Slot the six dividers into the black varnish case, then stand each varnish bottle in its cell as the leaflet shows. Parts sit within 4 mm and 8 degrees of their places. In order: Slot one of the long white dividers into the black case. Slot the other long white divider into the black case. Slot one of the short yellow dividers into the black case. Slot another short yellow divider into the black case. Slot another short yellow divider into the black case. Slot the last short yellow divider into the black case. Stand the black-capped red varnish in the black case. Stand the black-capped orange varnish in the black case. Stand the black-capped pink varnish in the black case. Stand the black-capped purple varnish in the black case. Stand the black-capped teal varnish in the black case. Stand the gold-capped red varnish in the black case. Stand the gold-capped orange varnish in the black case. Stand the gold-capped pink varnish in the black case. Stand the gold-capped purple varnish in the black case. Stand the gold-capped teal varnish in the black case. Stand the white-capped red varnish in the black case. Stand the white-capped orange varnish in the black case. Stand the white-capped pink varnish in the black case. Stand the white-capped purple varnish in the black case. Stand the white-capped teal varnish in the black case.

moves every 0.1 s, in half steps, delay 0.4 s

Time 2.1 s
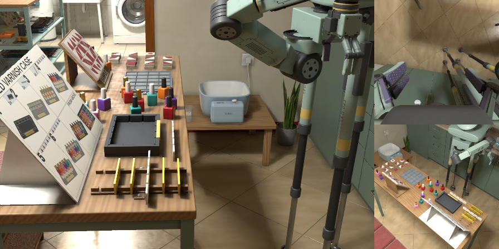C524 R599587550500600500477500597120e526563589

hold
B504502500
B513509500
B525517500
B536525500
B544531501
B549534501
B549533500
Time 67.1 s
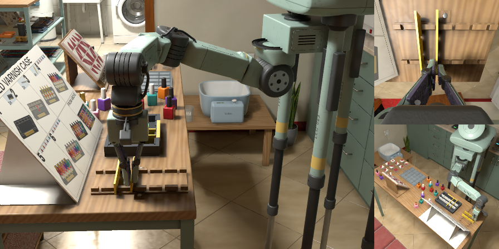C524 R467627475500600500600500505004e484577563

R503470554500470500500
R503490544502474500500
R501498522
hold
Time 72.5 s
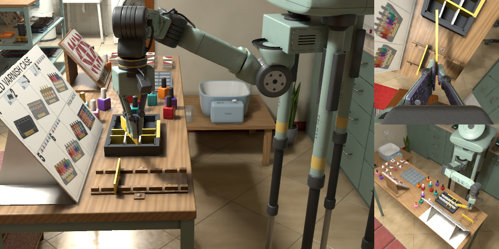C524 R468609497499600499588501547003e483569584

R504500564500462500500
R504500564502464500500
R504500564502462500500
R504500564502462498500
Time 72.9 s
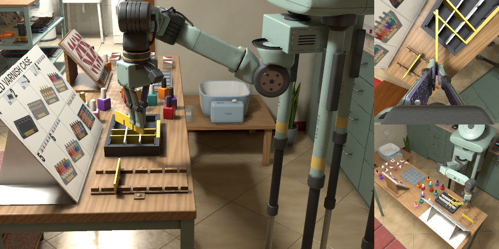C524 R469609511500600500572501569003e481570598

R504500564502464498500
R504500564500464498500
R504500564500462500500e516508561
R504500562502464500500e526490561
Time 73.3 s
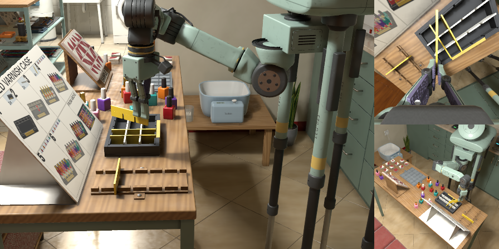C524 R470609524499600499550501586003e481573611

R504500562502464500500e525494557
R504502558500466498500e519508551
R503516548500472498500e519510547
R502530536502480500500e518502537
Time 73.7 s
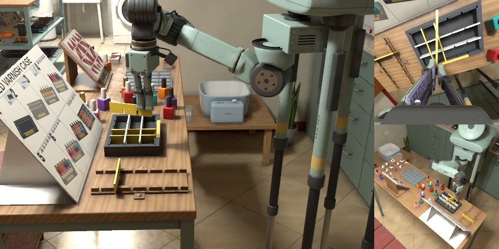C524 R470609538500600499525501597003e483577623

R501540522502488500500e514504529
R500538508500494500500
R500528502
R500516500
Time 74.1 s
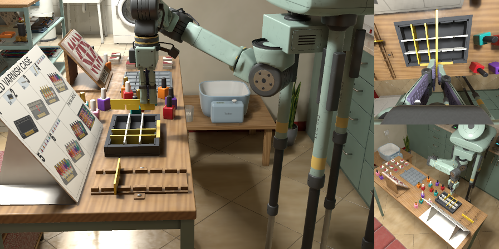C524 R471610550500600499501501600003e488577635

R500508500
hold
hold
hold
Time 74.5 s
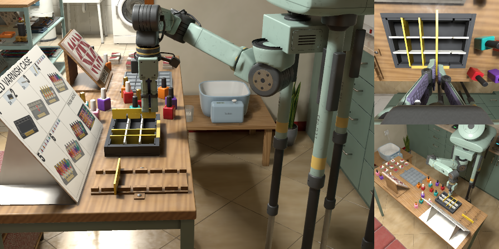C524 R471618553500600500494500600003e489579639

R502506502492500500500
R504512504482500499500
R502512506476500497500
R500510504478500497500
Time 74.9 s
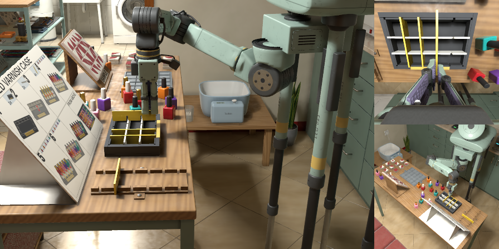C524 R471619553500600500495500600003e489579639

R496508502486500499500
hold
R498504500
R500508500500500502500
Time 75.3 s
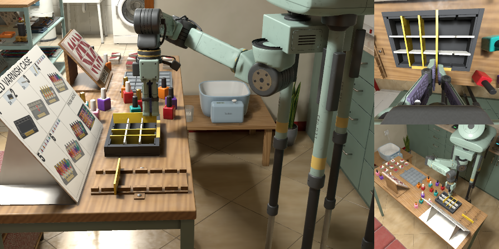C524 R472621554501599487495513599003e491585645

R502510500
R502508500
hold
R502502502500500498500
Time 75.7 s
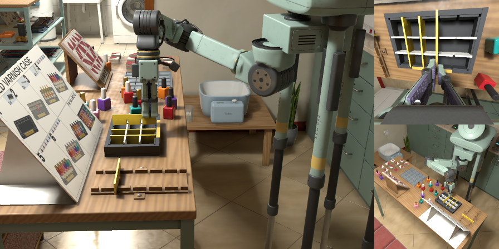C524 R471622554501599483495517598003e492589648

R500502504
R500504506502500498500
R500504504506500498500
R500504500512500497500
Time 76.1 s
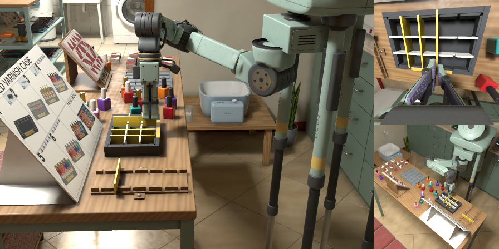C524 R472623554500599483495517598003e492589648

R500506494524502499500
R501506490530500500500
R502504492522500503500
hold
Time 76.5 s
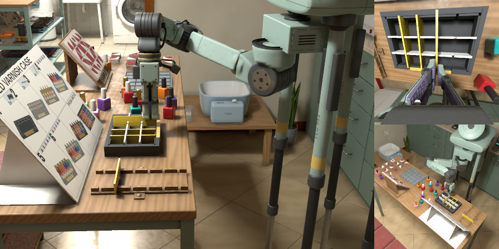C524 R472623555500599485494515599003e492589649

hold
R500506500
R500512498
R500516498
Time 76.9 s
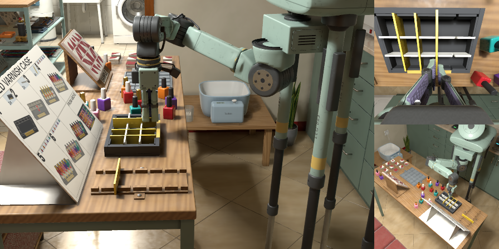C524 R472624553500600501495499600003e488582640

R500514500
R500512500
R500508500500500500510
hold
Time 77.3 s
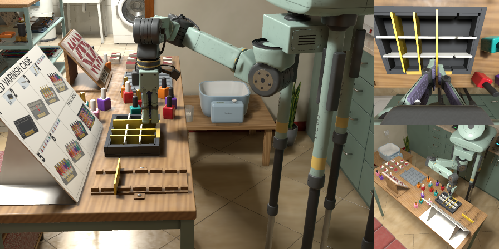C524 R472626553500600501495499600003e488583640

hold
hold
R500498498
R500480498
